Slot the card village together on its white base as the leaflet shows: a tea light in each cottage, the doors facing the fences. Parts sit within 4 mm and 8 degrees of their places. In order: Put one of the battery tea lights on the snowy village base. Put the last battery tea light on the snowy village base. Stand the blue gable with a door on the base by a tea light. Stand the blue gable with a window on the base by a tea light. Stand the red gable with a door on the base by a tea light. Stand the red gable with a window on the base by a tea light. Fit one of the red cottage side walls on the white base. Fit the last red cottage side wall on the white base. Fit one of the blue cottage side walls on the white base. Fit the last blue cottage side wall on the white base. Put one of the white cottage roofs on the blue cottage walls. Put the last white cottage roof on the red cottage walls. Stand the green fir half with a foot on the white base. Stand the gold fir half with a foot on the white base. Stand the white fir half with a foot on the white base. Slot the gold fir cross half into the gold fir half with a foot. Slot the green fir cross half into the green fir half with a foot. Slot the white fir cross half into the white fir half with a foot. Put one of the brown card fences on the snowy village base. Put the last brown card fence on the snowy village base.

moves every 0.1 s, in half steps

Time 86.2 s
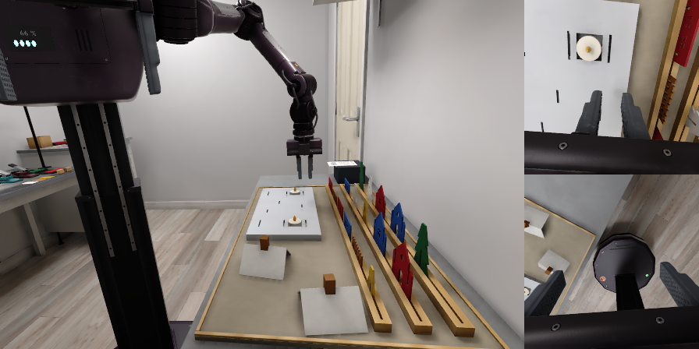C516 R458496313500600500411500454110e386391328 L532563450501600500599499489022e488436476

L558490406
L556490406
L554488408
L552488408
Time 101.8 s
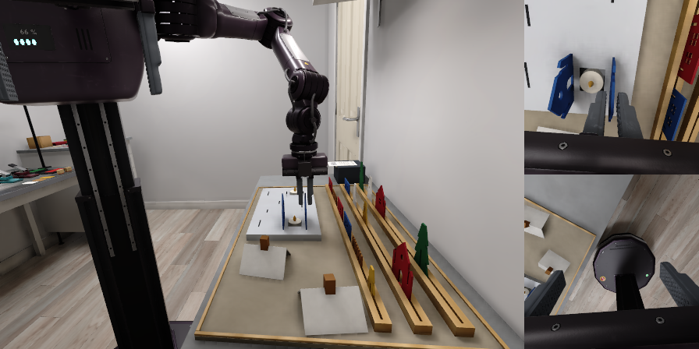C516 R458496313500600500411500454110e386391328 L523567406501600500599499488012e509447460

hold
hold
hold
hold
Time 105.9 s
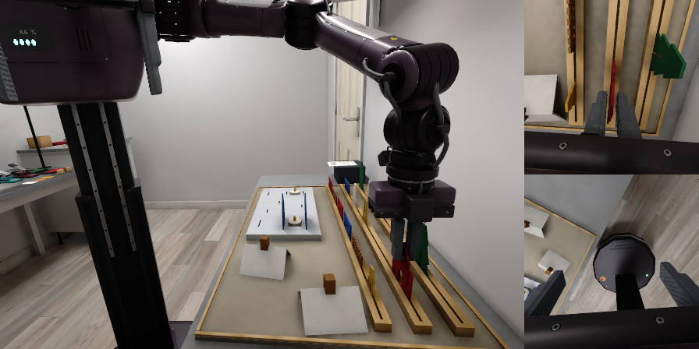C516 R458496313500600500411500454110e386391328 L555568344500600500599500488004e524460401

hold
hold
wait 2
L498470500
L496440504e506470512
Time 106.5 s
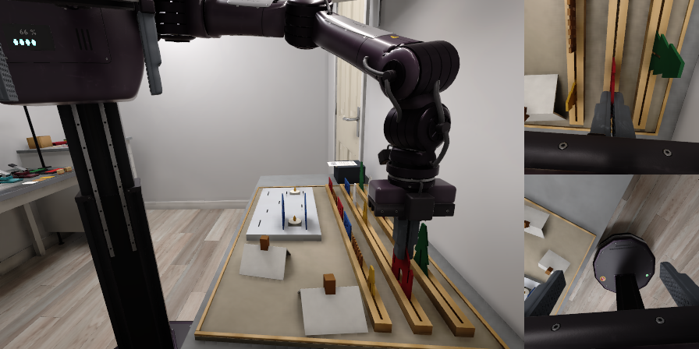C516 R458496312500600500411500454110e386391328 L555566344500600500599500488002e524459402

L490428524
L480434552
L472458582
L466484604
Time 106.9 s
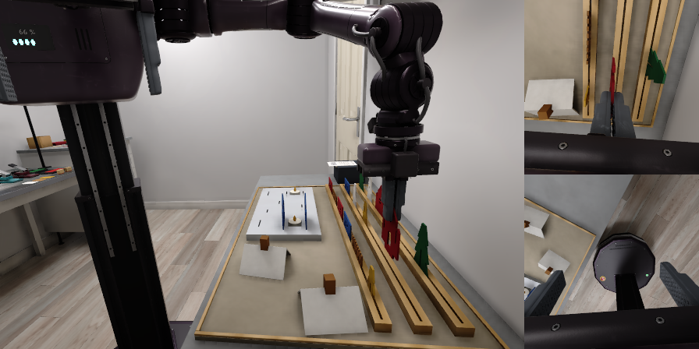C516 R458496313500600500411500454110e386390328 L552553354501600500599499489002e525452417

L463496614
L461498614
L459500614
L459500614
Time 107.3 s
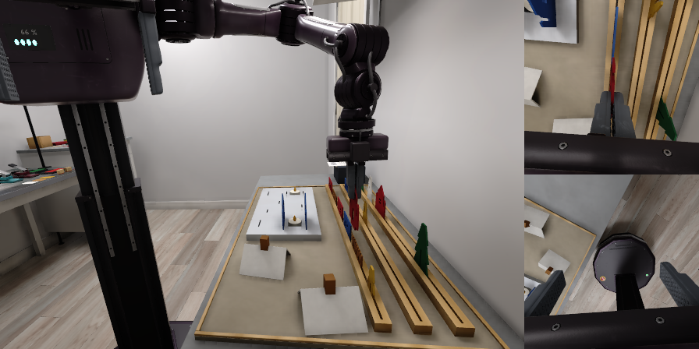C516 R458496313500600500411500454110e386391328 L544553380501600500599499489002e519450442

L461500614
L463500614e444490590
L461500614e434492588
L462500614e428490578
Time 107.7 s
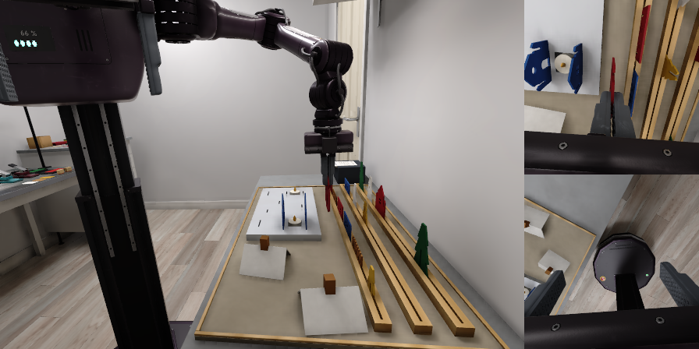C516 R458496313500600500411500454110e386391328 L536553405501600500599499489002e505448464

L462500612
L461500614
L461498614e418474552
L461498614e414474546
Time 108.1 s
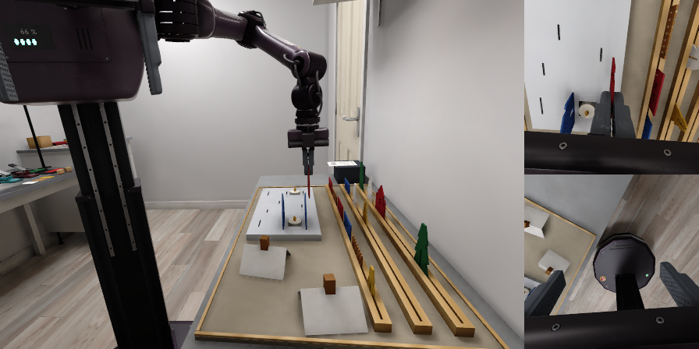C516 R458496313500600500411500454110e386391328 L528553431500600500599500488002e487442478

L461500614e420472534
L464502612e436458520
L464508610e470434498
L468516602502500498500e502428482
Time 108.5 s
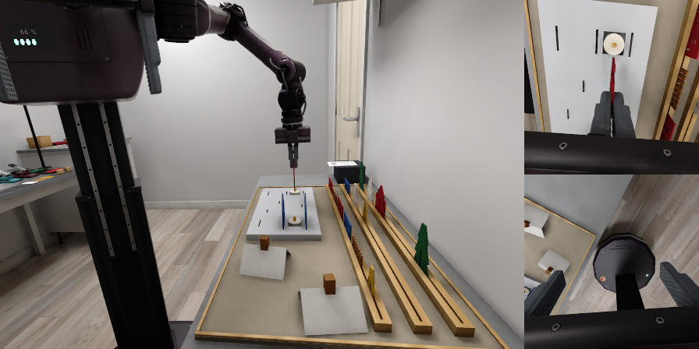C516 R458496313500600500411500454110e386391328 L519554456500600500599500489002e473432482

L478526572e522458480
L486534536e530490486
L492524516e524502492
hold
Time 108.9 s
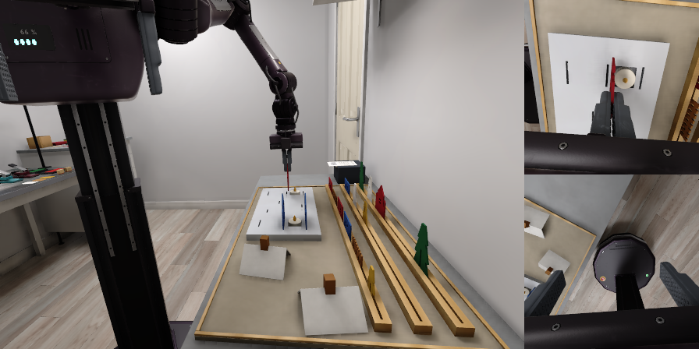C516 R458496312500600500411500454110e387391328 L516560466501600501599499488002e478427479

hold
hold
hold
L496502500
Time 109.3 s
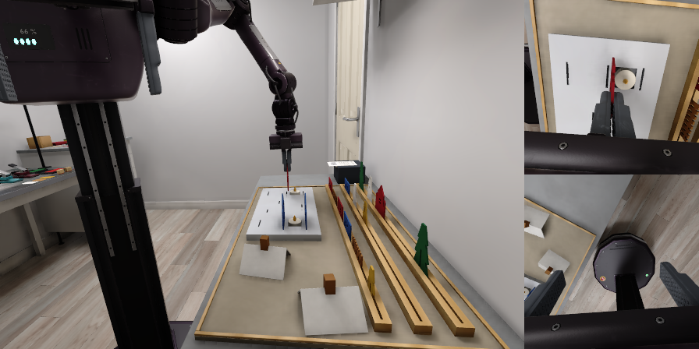C516 R458496313500600500411500454110e387391328 L516560466501600501599499488002e478426479

L492506500e512498494
L490506500e518494490
L490506500e518496490
L492506500e510502496
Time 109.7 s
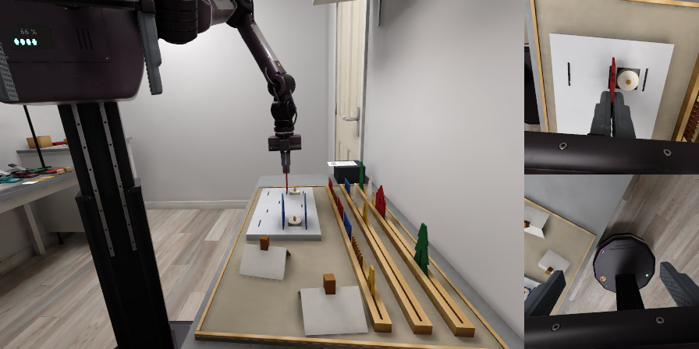C516 R458496313500600500411500454110e387391328 L515562466501600501599499488002e480425477

L494508500498500500500e508506498
L498508502
L498508502
L498508500
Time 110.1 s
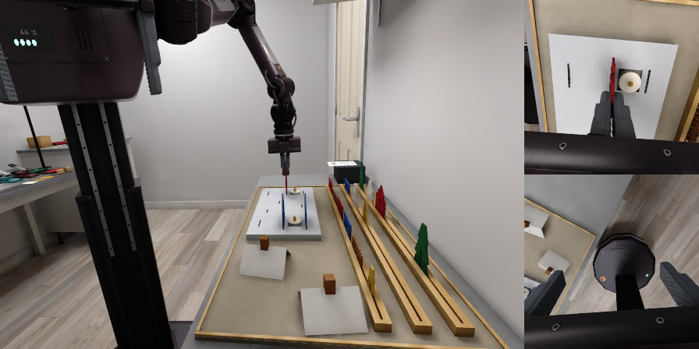C516 R458496313500600500411500454110e386391328 L515564466501600500599499488002e482427477

L498508500
L498508500
L496508500
hold
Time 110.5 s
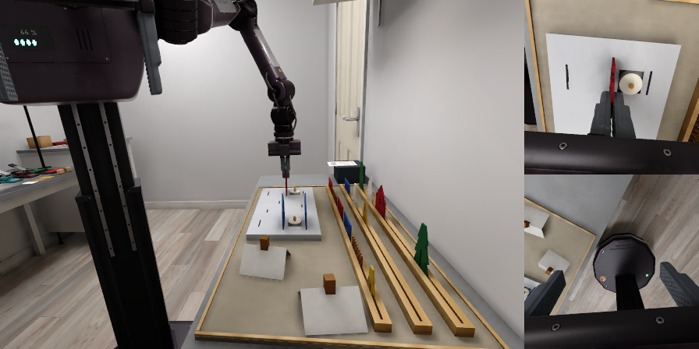C516 R458496313500600500411500454110e386391328 L515566466501600500599499488002e483428477

L498500500
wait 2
L498498500500500500510
L498498500500500500507
hold
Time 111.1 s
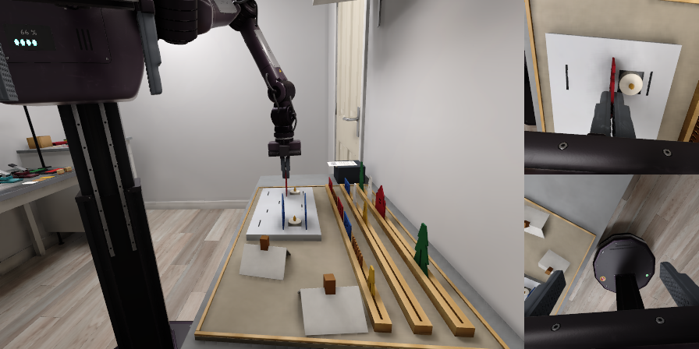C516 R458496313500600500411500454110e386391328 L515566466501600500599499488009e483428477

hold
hold
hold
hold
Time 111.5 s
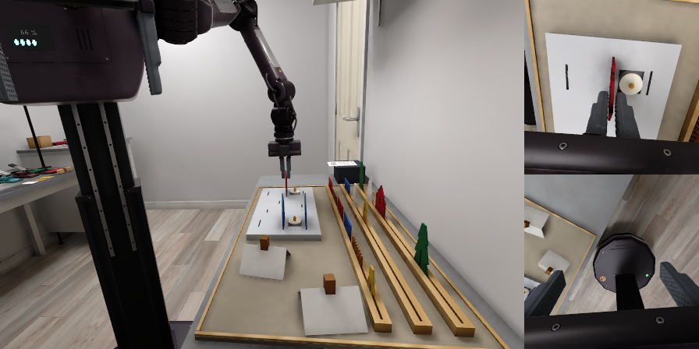C516 R458496313500600500411500454110e386391328 L515566466501600500599499488008e483428477

hold
hold
L498474502500500500514
L498448500e488462492
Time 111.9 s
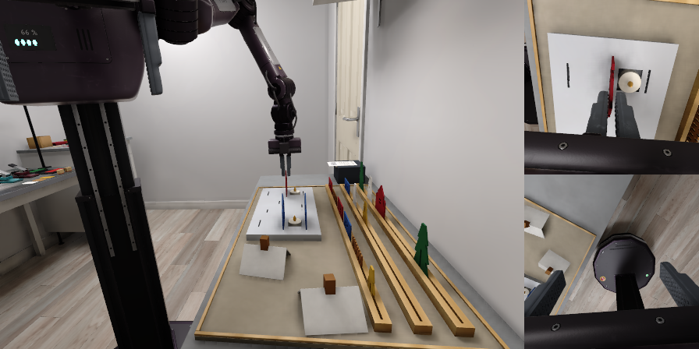C516 R458496313500600500411500454110e386391328 L515563466500600500599500488008e482427477

L506444494e496452484
L520452482e504468484
L544474462
L566494446
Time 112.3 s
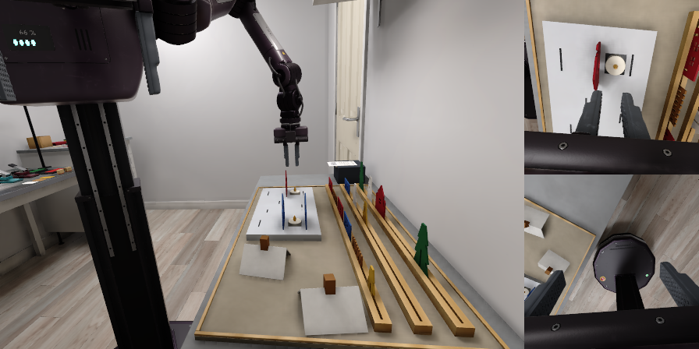C516 R458496312500600500411500454110e386391328 L522555460501600500599499488022e483420474

L578502436
L582504432
L580504430
L578502430
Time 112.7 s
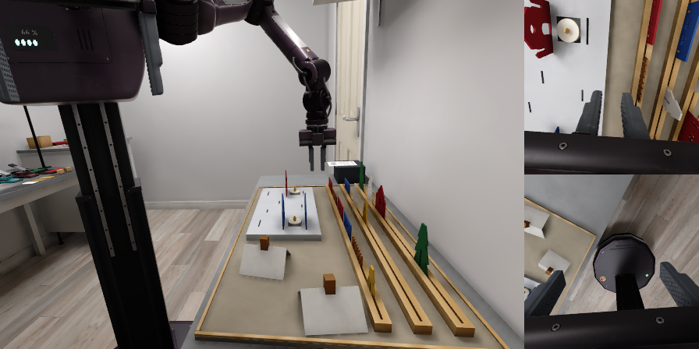C516 R458496313500600500411500454110e386391328 L541556445500600500599500488022e496427469

L580500432e556548466
L582502432
L582502432
L580504432500498500500
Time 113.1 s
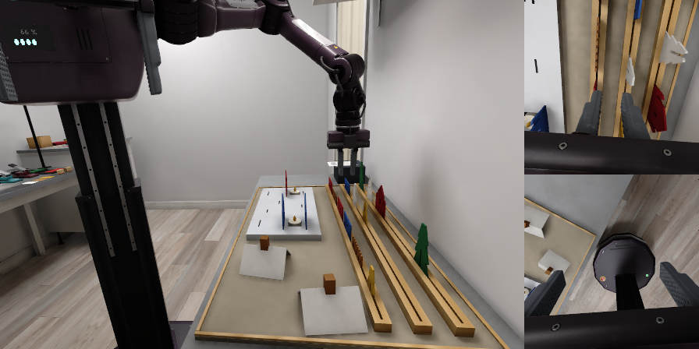C516 R458496313500600500411500454110e386391328 L560557429500600500599500489022e508437460

L578502434
L572502438
L556500450
L538500466
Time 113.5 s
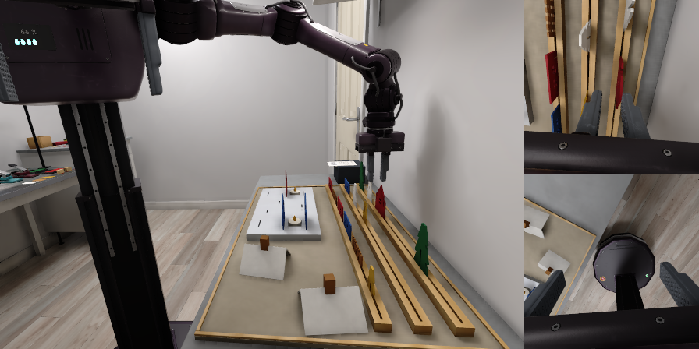C516 R458497312500600500411500454110e386391328 L575558416500600500599500489022e517448447

L518498484
hold
hold
hold
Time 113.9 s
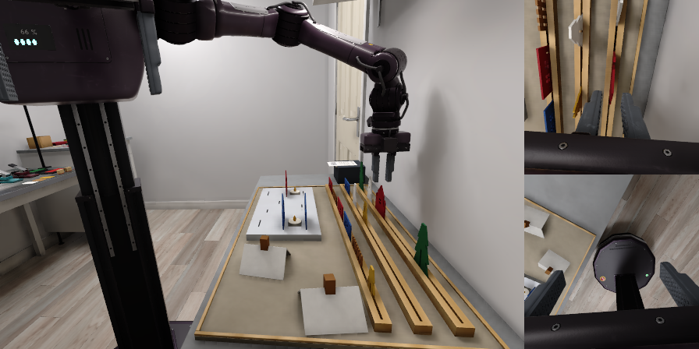C516 R458496313500600500411500454110e386390328 L576557415500600500599500489022e518450445

L498516502
L498532504500502500500
L498536502
L498532502
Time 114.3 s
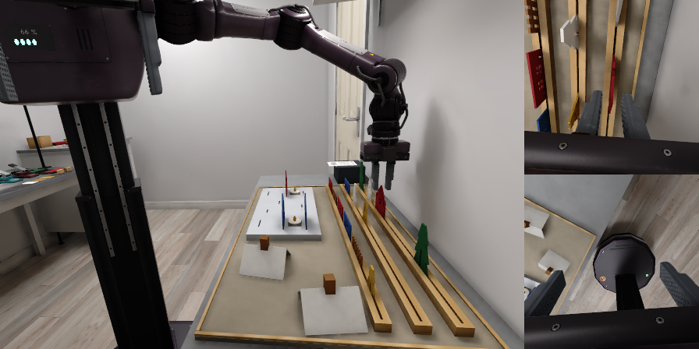C516 R458496312500600500411500454110e386391328 L577565416500600500599500488022e519452442

L496526502
L496516502
L496506502
hold
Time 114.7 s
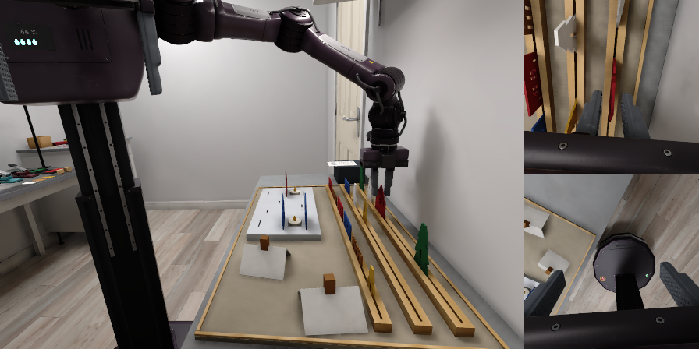C516 R458496313500600500411500454110e386391328 L577568416500600500599500488022e520454441

L498498500
L498498500500500500478
hold
hold
hold
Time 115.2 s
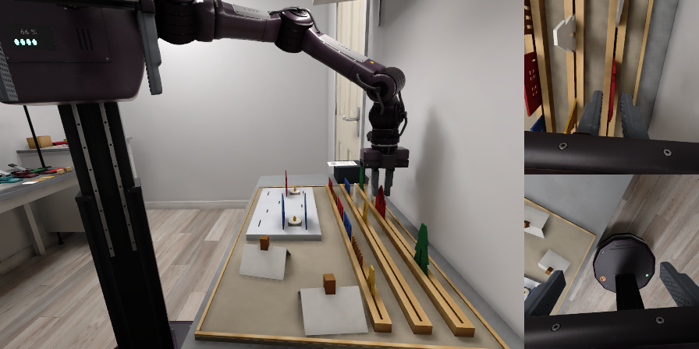C516 R458496313500600500411500454110e386391328 L577568416500600500599500488013e520454440

hold
hold
hold
hold
L496468502
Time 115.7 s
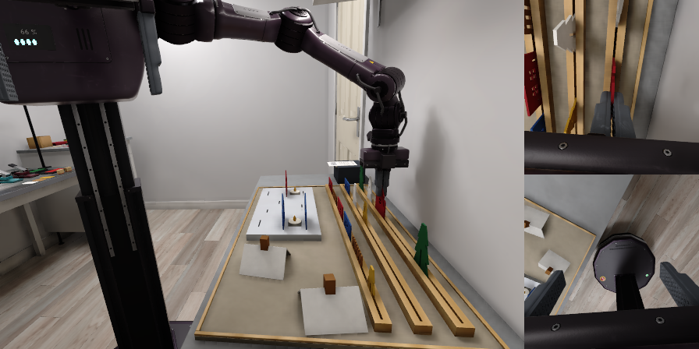C516 R458496313500600500411500454110e386391328 L577568416500600500599500488002e520454440

L494436504
L486412512
L472402526
L452424550500500500500e462456562
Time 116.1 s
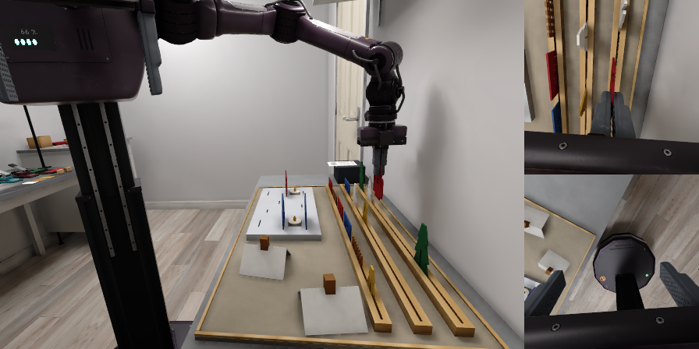C516 R458496313500600500411500454110e386390328 L574551419500600500599500488002e515445450

L436456568e450456568
L424482580e444456564
L418494588e440458558
L416498586
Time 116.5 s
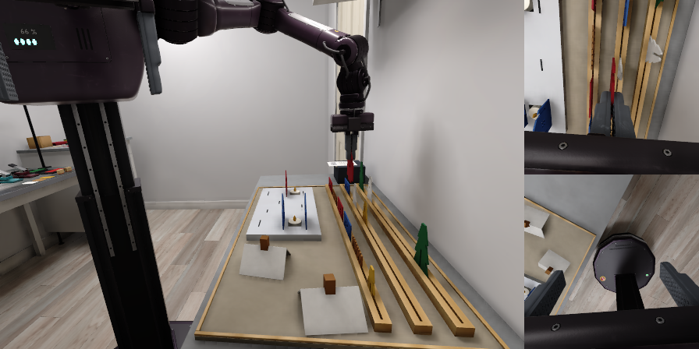C516 R458496313500600500411500454110e386391328 L559545436501600500599499488002e502435465

L416500586
L418506586
L418516586
L426538578e458494524
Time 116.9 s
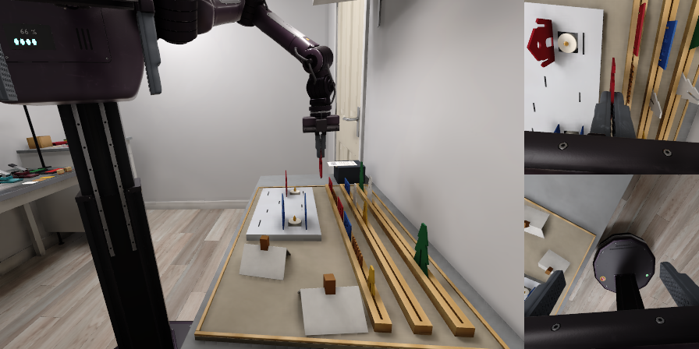C516 R458496313500600500411500454110e386391328 L540547455500600500599500488002e488426474

L438556566
L462558542
L482548520
L494528504
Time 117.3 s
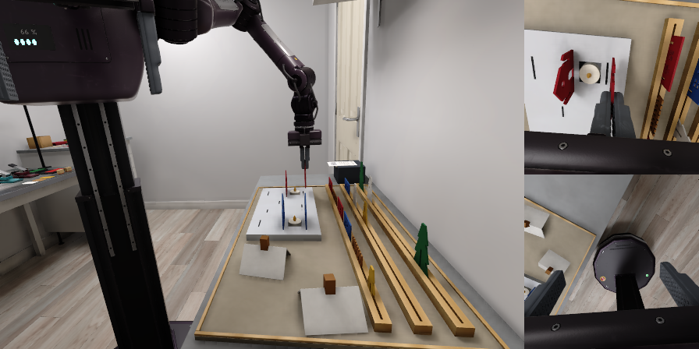C516 R458496313500600500411500454110e387391328 L531559465500600500599500488002e486430476

hold
L496496500
hold
L496498502
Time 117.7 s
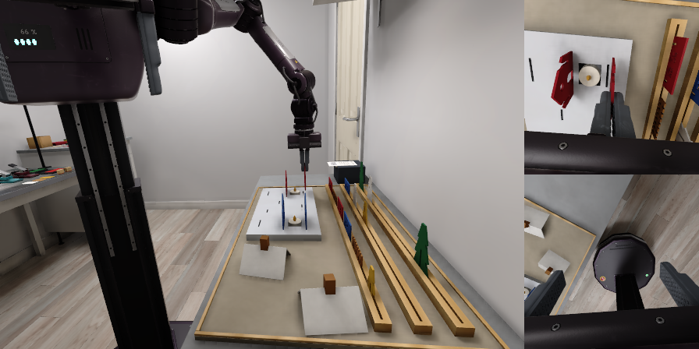C516 R458496312500600500411500454110e386391328 L531560464500600500599500488002e487430476

hold
L498500500
L494502500
L490506502
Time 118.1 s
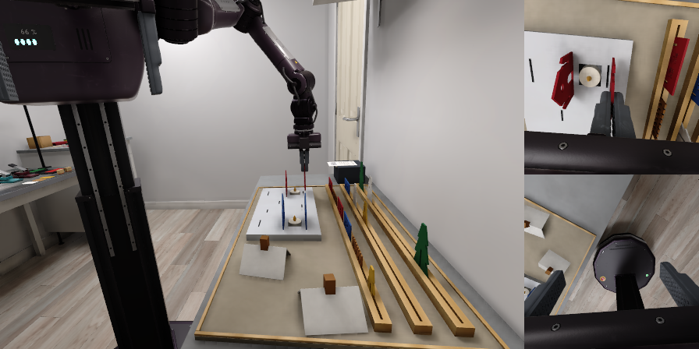C516 R458496313500600500411500454110e386391328 L531561465500600500599500488002e487430476

L488506502
L490506502500500498500
L494506500
L498508500
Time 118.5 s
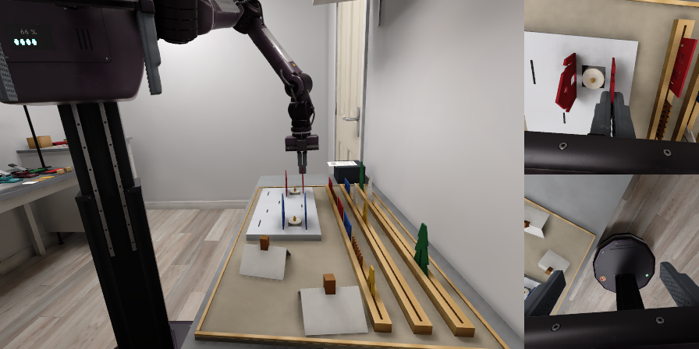C516 R458496313500600500411500454110e386391328 L529563465501600500599499488002e487431476

L498508502
L498508502
L498508500
L498508500
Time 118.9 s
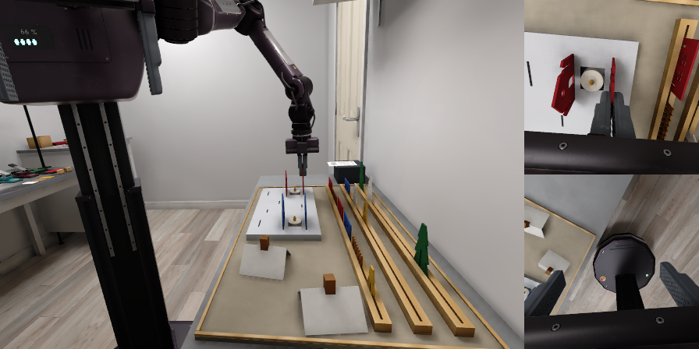C516 R458496313500600500411500454110e386391328 L530565465501600500599499488002e488432476

L498508502
L498506502
L498502500
hold
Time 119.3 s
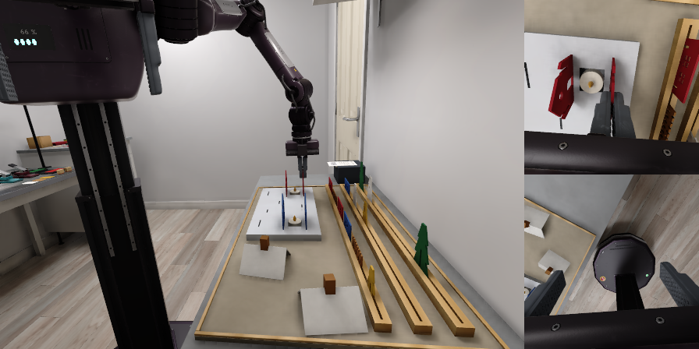C516 R458496313500600500411500454110e386391328 L530567465501600500599499488002e489433475

hold
L498500500500500500510
L498500500500500500507
hold
hold
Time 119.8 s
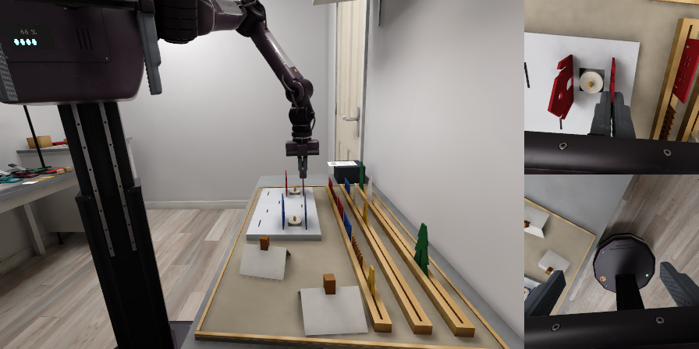C516 R458496313500600500411500454110e386391328 L530567465501600500599499488002e489433475

hold
hold
hold
hold
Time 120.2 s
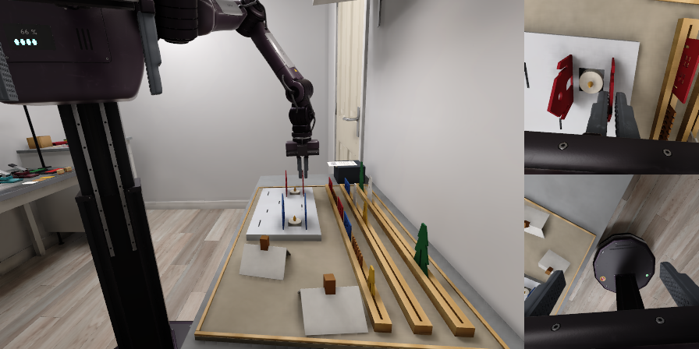C516 R458496313500600500411500454110e386391328 L530567465501600500599499488008e489433475

hold
L496472502500500500514
L498450500e476476508
L500446492
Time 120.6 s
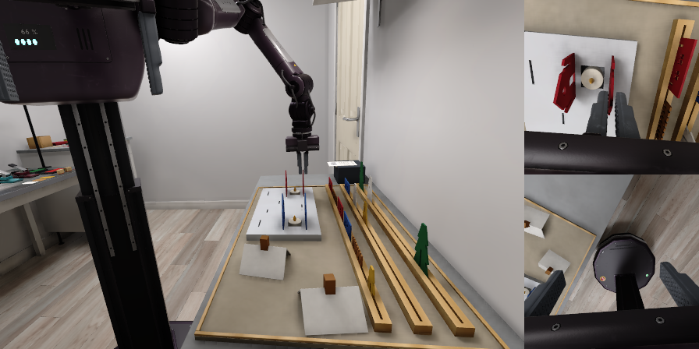C516 R458496313500600500411500454110e386391328 L530561465501600500599499488008e486430476

L506456478
L516484454
L526512432
L536524416
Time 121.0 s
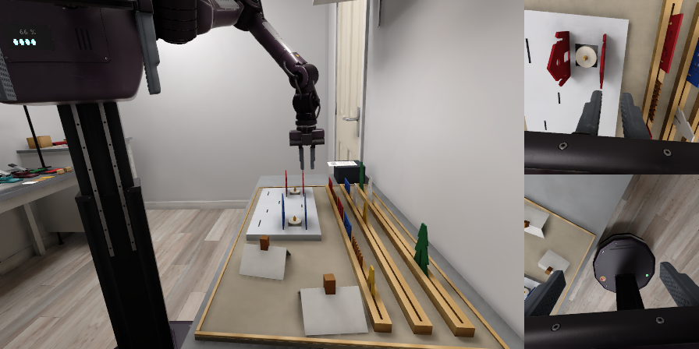C516 R458496313500600500411500454110e387391328 L533558455501600500599499488022e489430474

L538526408
L536528406e562546462
L534526406e560548456
L534526410e558542450
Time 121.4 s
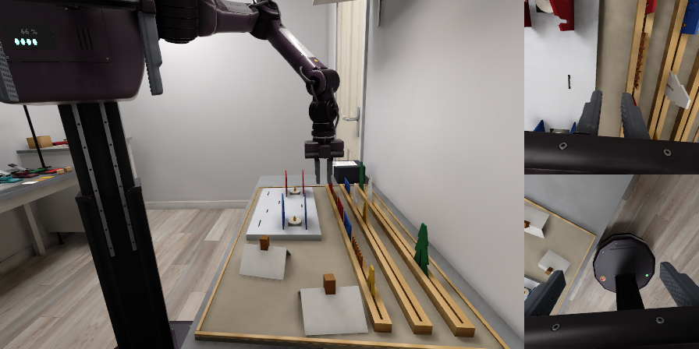C516 R458496313500600500411500454110e386391328 L543564434500600500599500488022e502439466

L532524416
L526518434
L518512454
L508504478498500500500
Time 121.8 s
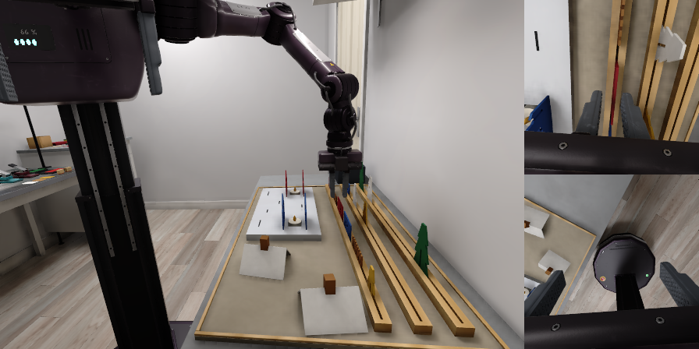C516 R458497312500600500411500454110e386391328 L549569419500600501599500489022e511446456

L498500494
L496498502
hold
L498500502
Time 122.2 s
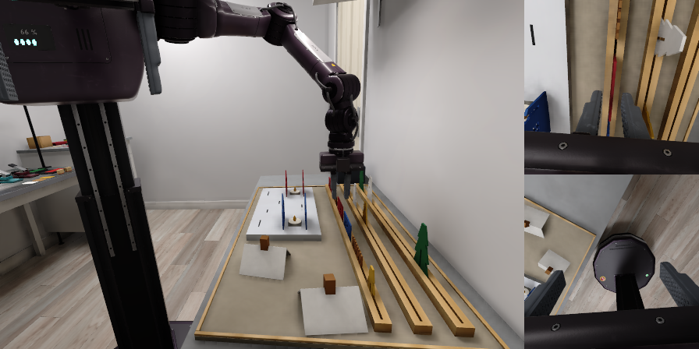C516 R458496313500600500411500454110e386391328 L549569418500600500599500488022e512446456

L500510502
L498520502
L498524502502500500500
L498522502
